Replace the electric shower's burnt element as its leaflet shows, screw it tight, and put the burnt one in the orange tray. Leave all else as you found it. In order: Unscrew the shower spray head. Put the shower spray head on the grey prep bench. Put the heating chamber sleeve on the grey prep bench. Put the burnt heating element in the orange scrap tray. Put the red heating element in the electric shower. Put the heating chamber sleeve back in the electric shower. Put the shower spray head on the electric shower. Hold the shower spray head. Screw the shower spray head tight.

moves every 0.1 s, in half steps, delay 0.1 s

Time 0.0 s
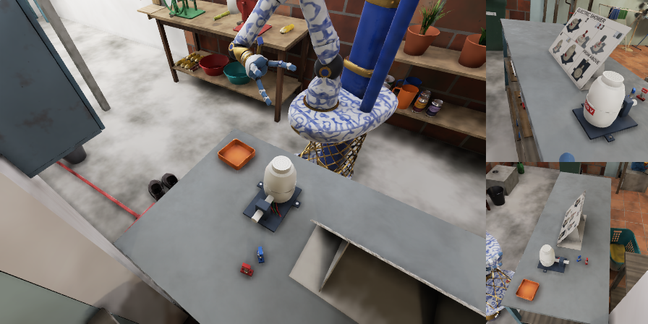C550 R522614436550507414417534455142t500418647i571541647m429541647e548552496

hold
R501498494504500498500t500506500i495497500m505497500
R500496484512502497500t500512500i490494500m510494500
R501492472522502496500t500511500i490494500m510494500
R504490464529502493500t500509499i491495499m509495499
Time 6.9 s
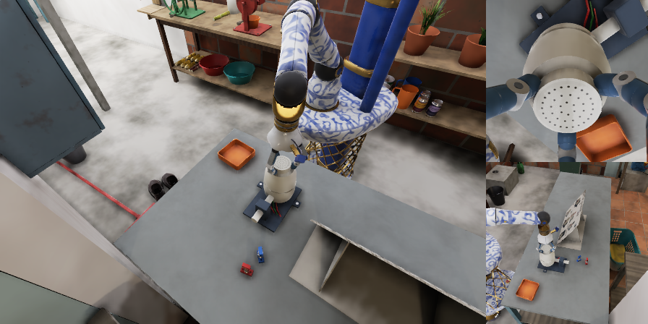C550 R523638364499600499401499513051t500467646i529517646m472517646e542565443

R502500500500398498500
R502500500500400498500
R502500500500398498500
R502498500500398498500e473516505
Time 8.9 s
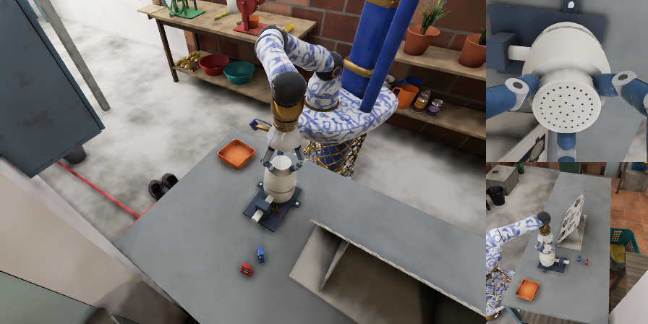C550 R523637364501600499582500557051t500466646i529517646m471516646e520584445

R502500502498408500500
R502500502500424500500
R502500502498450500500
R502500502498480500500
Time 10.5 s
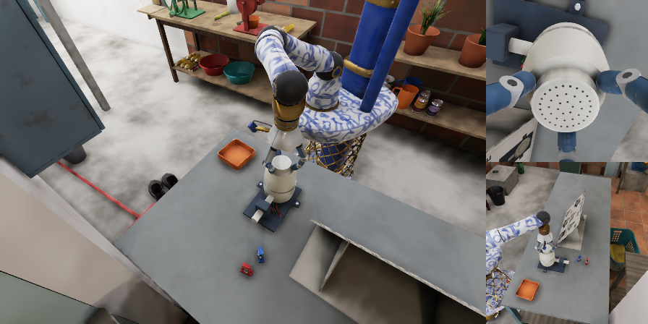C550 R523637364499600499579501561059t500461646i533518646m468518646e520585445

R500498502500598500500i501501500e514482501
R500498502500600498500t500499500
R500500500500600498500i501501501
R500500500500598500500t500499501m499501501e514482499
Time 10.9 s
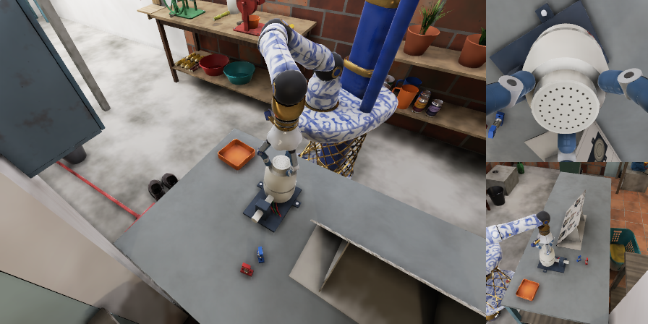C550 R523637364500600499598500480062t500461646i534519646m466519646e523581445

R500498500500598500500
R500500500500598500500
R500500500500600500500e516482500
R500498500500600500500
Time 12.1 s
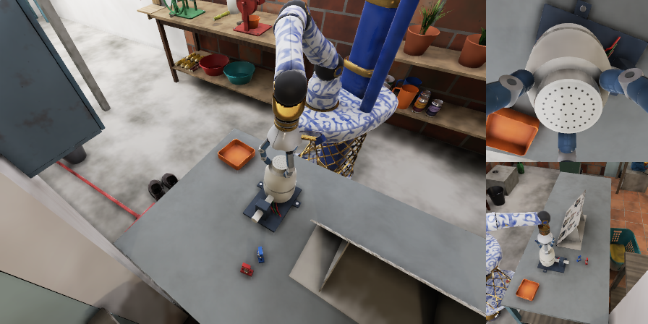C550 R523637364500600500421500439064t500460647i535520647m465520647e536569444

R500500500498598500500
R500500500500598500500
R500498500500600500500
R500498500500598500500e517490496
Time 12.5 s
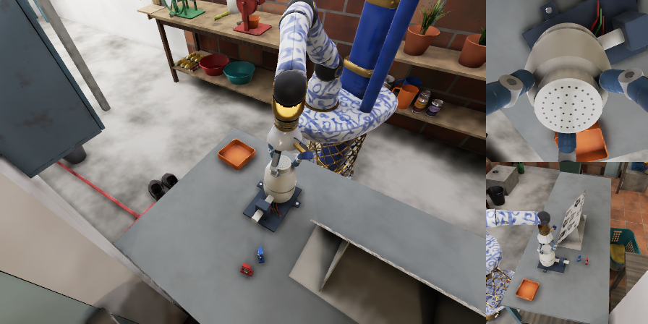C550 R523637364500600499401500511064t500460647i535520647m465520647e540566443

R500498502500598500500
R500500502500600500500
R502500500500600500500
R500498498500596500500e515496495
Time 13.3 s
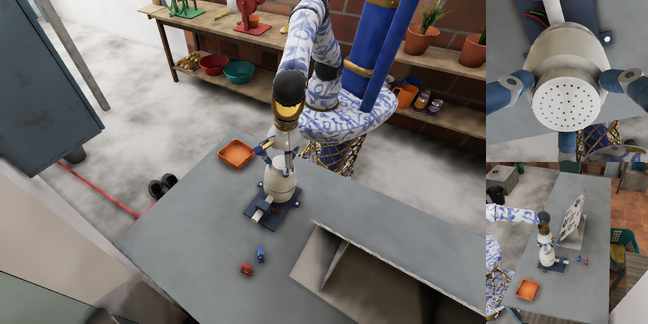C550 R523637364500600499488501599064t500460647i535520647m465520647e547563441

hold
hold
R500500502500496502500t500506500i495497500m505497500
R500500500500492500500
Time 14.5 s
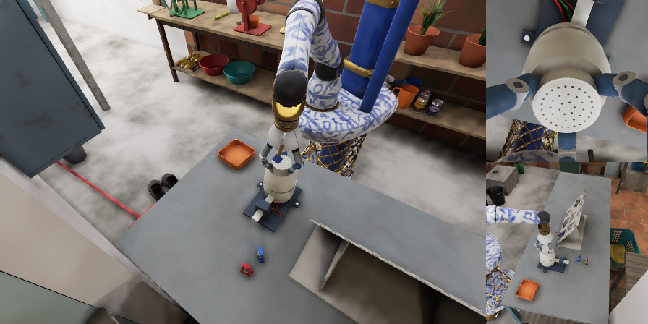C550 R523637364499600499427500568052t500466646i529517646m471517646e545564442

R502498500500400498500
R502498502500400498500
R502498502500400500500i478485490m522487490e475512506
R502498500500400500500
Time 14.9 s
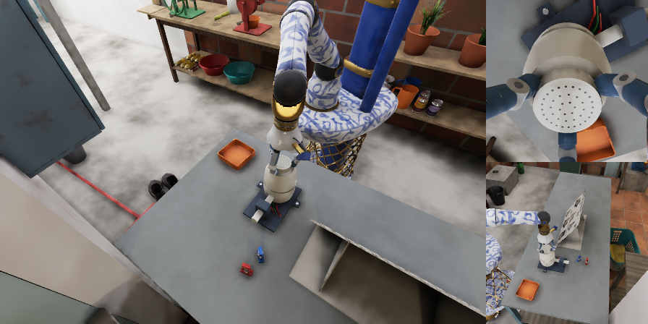C550 R523637364500600499400500508052t500466646i529518646m471517646e541566443

R502498502502402498500
R502498502502400498500t500518494m522487491
R502498502500400500500
R502498502500402500500t500517494i479484491e478516504
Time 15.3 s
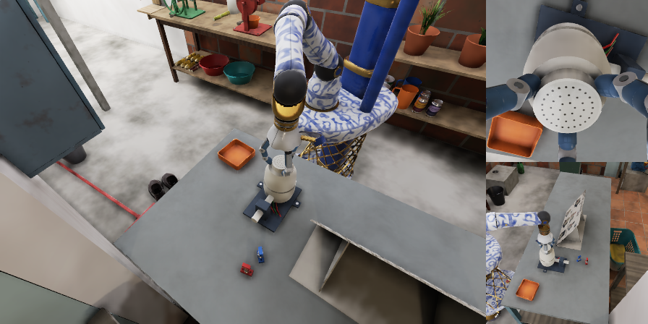C550 R523637364499600499429499430051t500467646i529518646m471517646e536569444

R504498502502400500500
R502498502502400500500
R502498502502402500500t500516494i481484491m521488491e478520500
R502498502502402500500
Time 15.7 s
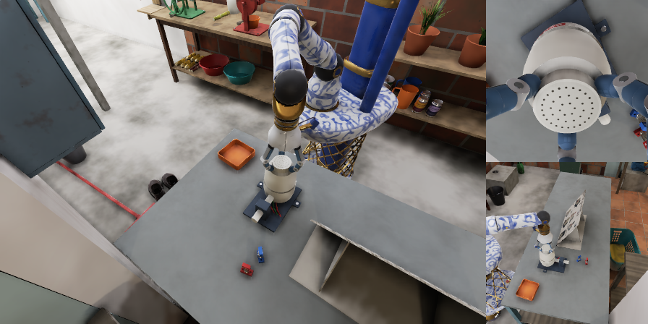C550 R523637364499600499498499400052t500467646i529518646m471517646e532572445

R502498502502402500500
R502498502502400500500
R502498502502400500500t500517494i481483491m523488491e480522500
R502498502500402500500
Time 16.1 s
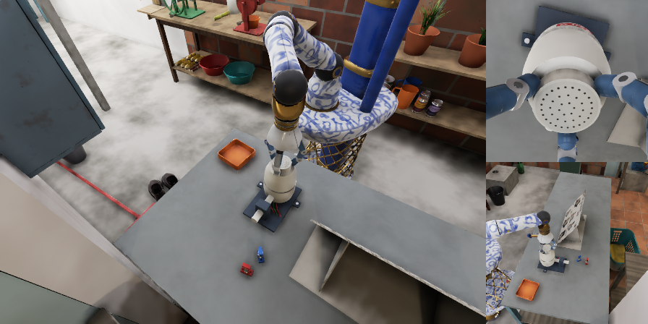C550 R523636364499600499567500426052t500466646i529518646m471517646e527576445

R502498502500402500500
R502498504502400500500
R502498502502400500500e484522498
R502498502500402502500t500519493i480484490m523489490
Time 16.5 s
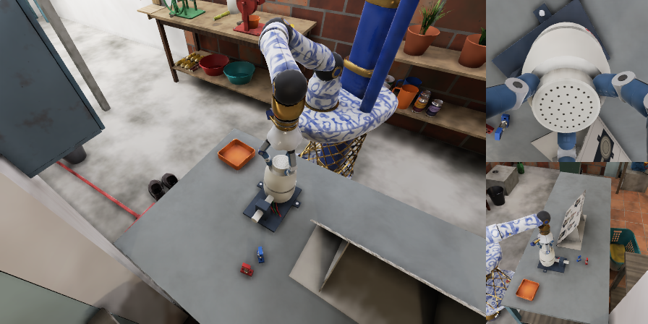C550 R523636364500600499600500493051t500466646i529517646m471516646e524580445

R500498502500400502500
R500498502500400500500e486522497
R500498502500400500500
R500498502500402500500t500520493i478484490m523488490
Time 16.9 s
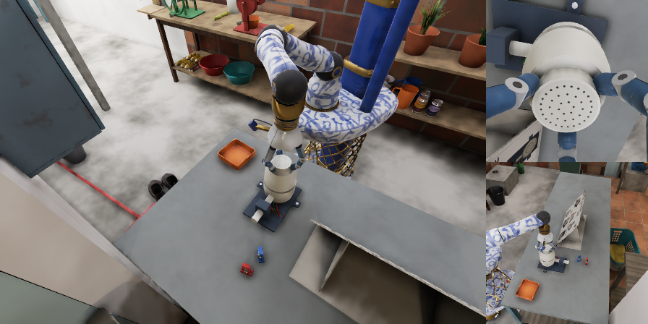C550 R523636364500600499583501556051t500465646i529516646m472517646e520585445

R500498502500416500500e490518497
R500498500500434500500
R500498500500464500500
R500498500498488500500
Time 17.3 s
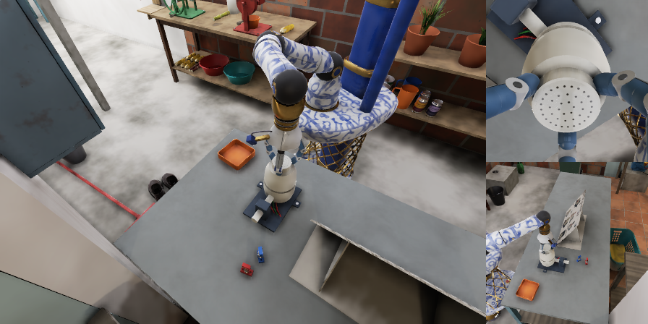C550 R523636364500600500530500595051t500466646i530516646m472517646e519588444

hold
hold
R500498500500504500500t500510497i489492496m512493496
R500498500500506500500t500501500i499500500m500500501
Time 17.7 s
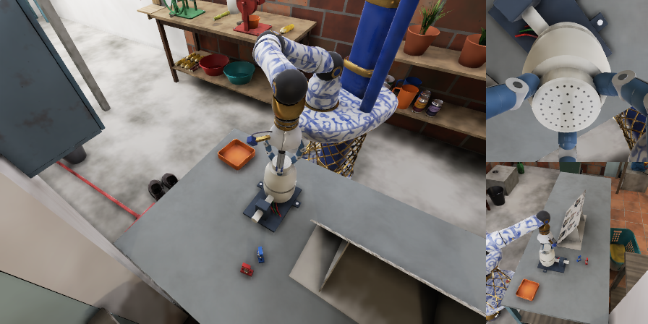C550 R523636364500600499528501596051t500465646i530516646m472517646e518588444

R500498502500508500500t500499500i500501500m499500500
R500498502500512500500t500498500i500501500m498500500
R500500500500532500500t500498500i501501500
R500500500500556500500t500498500i502501500m498501500e504494502
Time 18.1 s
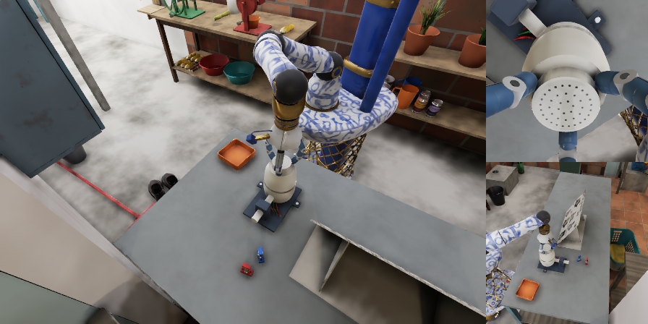C550 R523636364500600500537501593056t500463647i532517647m470518647e519588444

R502500500500578500500t500498500i502502500m497501500
R500500500500592500500i502502500m497502500
R500498500500598500500e510482503
R500498500500600500500m498501500
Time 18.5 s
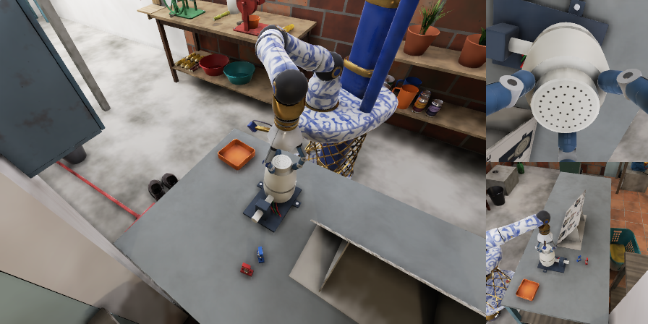C550 R523636364500600499584501554062t500461647i534519647m467520647e520585445

R500500500500600500500
R502500500500598500500m499500500e512484503
R500498502500598500500
R498500500500598500500
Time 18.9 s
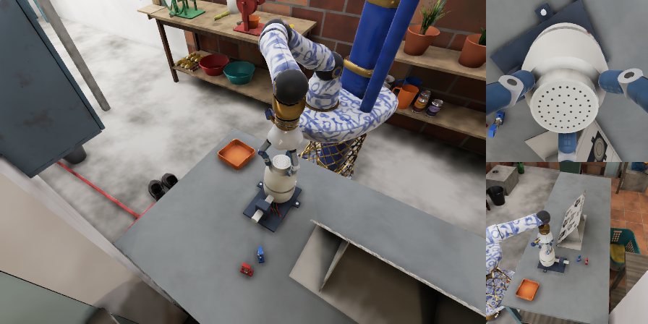C550 R523636364500600499599500489063t500460647i534519647m466520647e523581445

R500498500500600500500
R500498500500598500500e516482502
R500498502500598500500
R500500500500600500500
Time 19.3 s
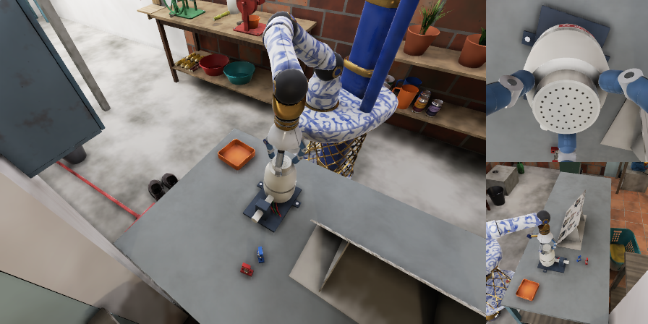C550 R523636364499600499565500424063t500460647i534519647m466520647e527576445

R500500500500600500500e516486500
R500500500500598500500
R500498502500598500500
R500498500500598500500
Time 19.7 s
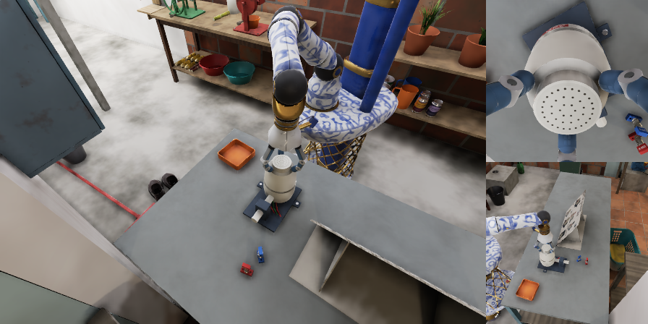C550 R523636364500600500486500401063t500460647i534519647m466520647e531573445

R500498500498600500500e516486500
R500500500500598500500
R500500502500598500500
R500500500500600500500
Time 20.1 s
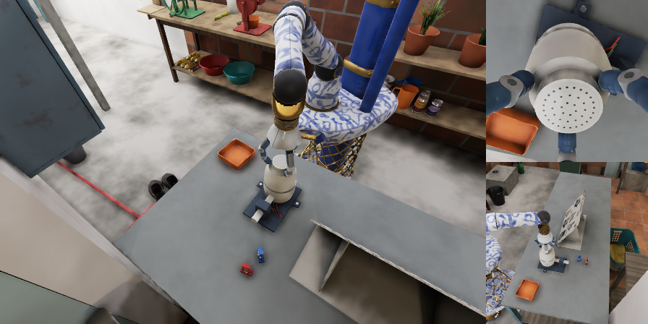C550 R523636364500600500421500439063t500460647i534519647m466520647e535569444

R500498500500600502500e516488498
R500498500500598502500
R500500502500598500500
R502500500498598500500
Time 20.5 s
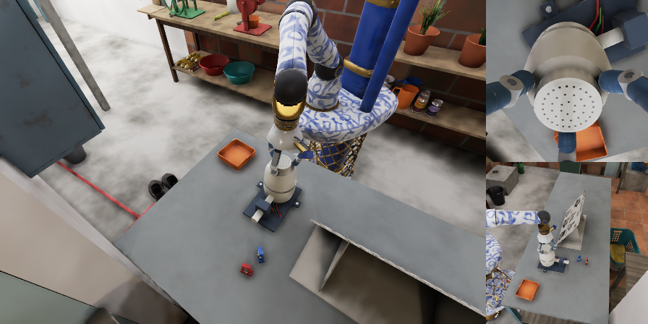C550 R523636364499600500401499511063t500460647i534519647m466520647e540566443

R500498500498598500500
R500498500500600500500
R500500500500600500500e515496493
R500500500500596500500
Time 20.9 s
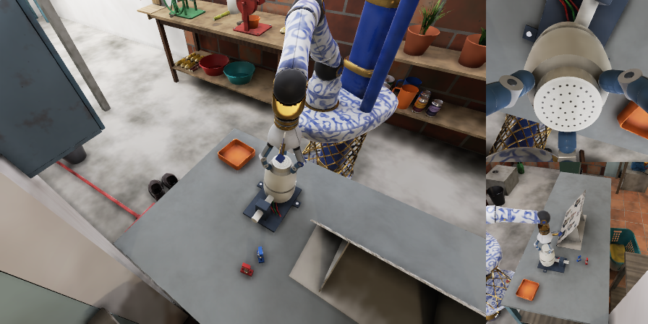C550 R523636364500600499428500570063t500460647i534520647m466520647e545564442

R500498502500584500500
R500498500500568502500
R500500500500536500500
R500500500500510500500
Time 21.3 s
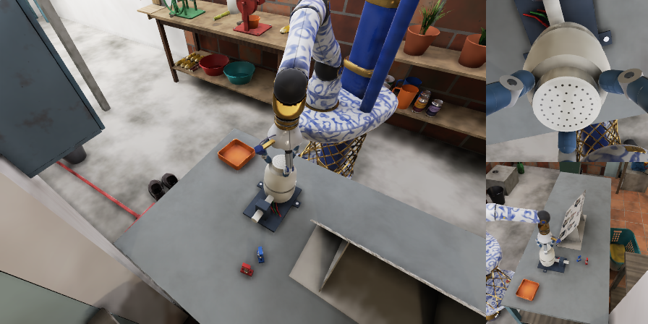C550 R523636364499600499488501599063t500460647i534519647m466520647e548563441

hold
R500500500500500500500
Rt500503500i498499500m502498500
R500500502500496500500t500505500i496498500m504497500
R500498500500492500500t500505500i496498500m504497500
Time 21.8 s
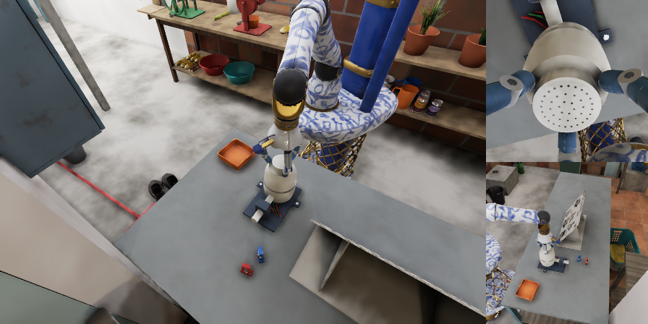C550 R523636364500600499490501599062t500461647i534519647m466520647e548563441

R500498500500492500500t500501500i496498500m505498500
R500500500500488500500t500506498i493496498m507497498
R500498502500468500500t500517494i480488492m520489492
R500498500500444500500t500527489i469481484m530483484
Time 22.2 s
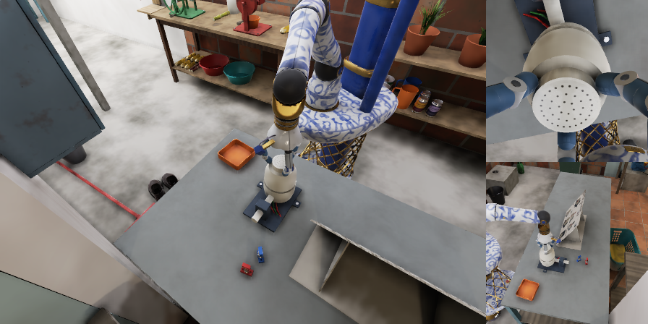C550 R523636364500600499482501598054t500464647i530518647m470517647e548563441

R500498500500422500500i469481484m530483484e481506506
R502498500500408500500t500525490i471481485m529484485
R502498500500404500500t500524491i472481486m528484486
R502498500500402500500t500523491i473482486
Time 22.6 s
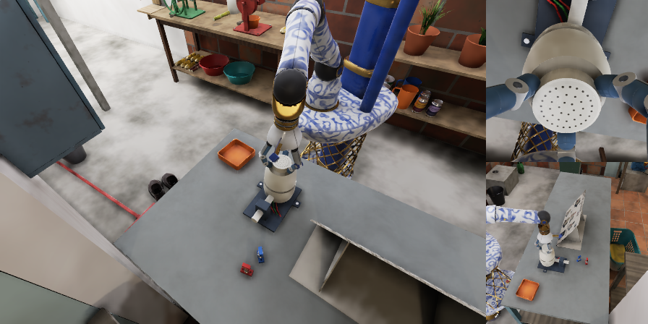C550 R523636364499600499433500574051t500466646i529518646m471516646e545564442

R502498502500402498500t500523492m527485487e477510508
R502498502500404498500t500522492i474482487
R502498502500402498500m526485487
R502498500500402500500
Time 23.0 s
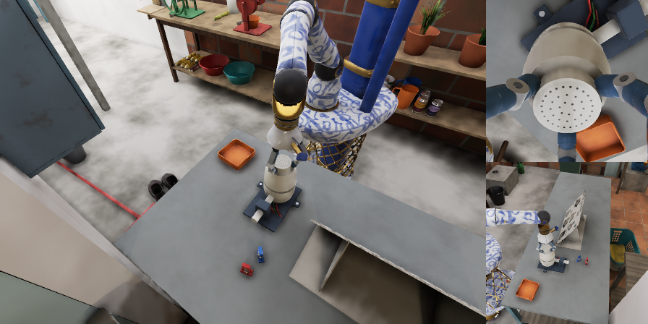C550 R523636364499600499400499508051t500466646i529518646m471517646e540566443

R502498500500402500500t500521493i475481488m525485488e478514504
R502498502502402498500
R502498502502402498500i476481488
R502498502500402500500t500520493
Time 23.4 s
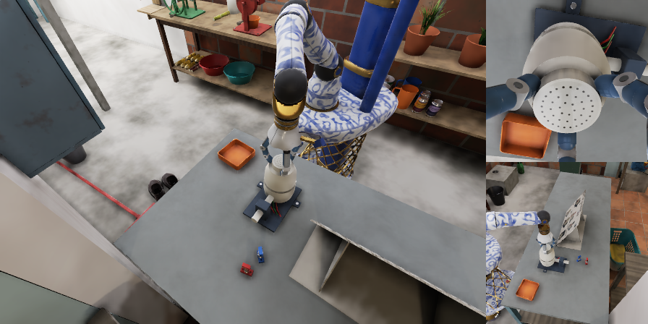C550 R523636364499600499416499446051t500466646i529518646m471517646e536569444

R502498502500402500500i477482489m524486489e478516504
R502498502502402500500t500519493
R504498500502402500500
R504498502502402500500e480520500
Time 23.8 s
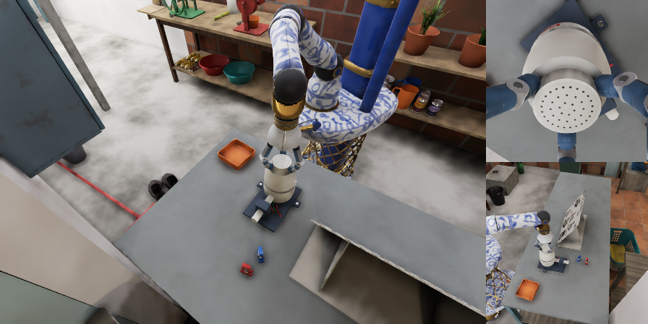C550 R523636364499600499486499401051t500466646i529518646m471517646e532572445

R502498502500402500500i479482489m524487489
R502498502500402500500
R502498502502402500500
R502498502502404500500e482520498
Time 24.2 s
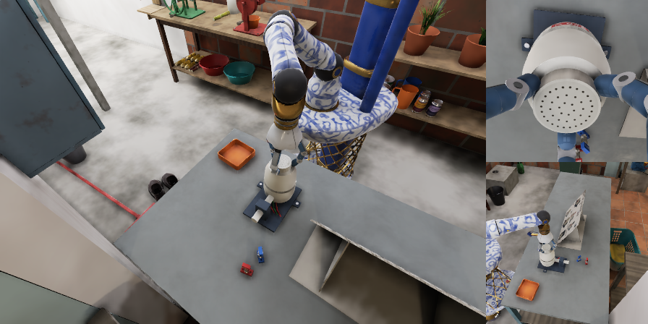C550 R523636364500600499557499418051t500466646i529518646m471516646e527576446

R502498502500412500500
R502498502500422500500
R502494502500440500500
R500492502500458500500t500521492i477483488m524486489
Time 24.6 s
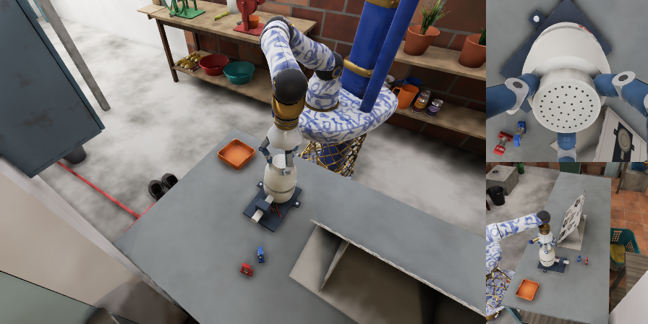C550 R523636364500600499596500472051t500466646i529517646m472516646e524579445

R500494502500478500500t500522492i475482488m524486489
hold
hold
R500476500e503500494
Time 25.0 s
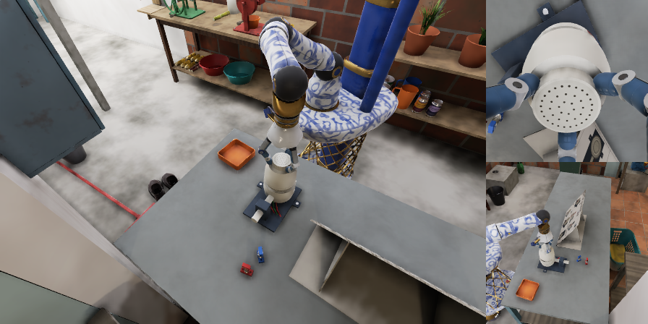C550 R523635364500600499600500492051t500466646i530516646m472517646e524580446

R500450500
R498436500500506500500i474485488m525485489
R494432501502514500500t500520493i473490489m524484489
R475442506502524500500t500519493i473493489m523483489
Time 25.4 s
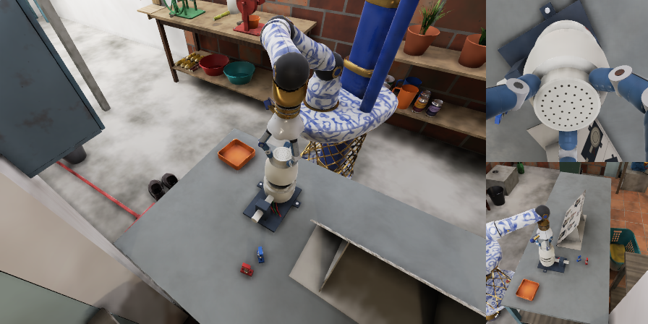C550 R523626364500600499600500490051t500467646i532511646m471518646e526578444

R455460510500534500500
R440480512500536500500t500518494i475493490m522484489
R436494514500536502500t500517494
R436508514500538502500t500518494m525485489
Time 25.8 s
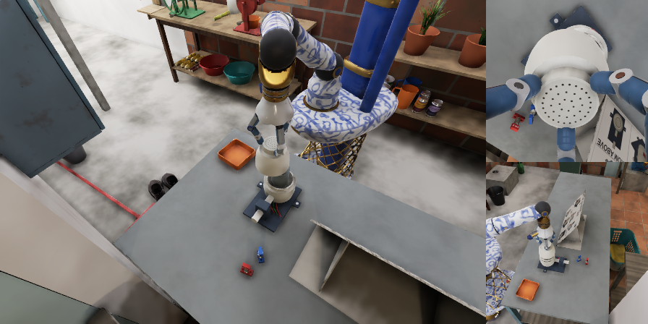C550 R514616366501600499595499468051t500467646i529514646m469517646e528576443

R438518514500538500500i476491490m527484488
R442530512500536500500e480520504
R447538511500536502500e477522508
R453544511500538502500i476492490m526485488
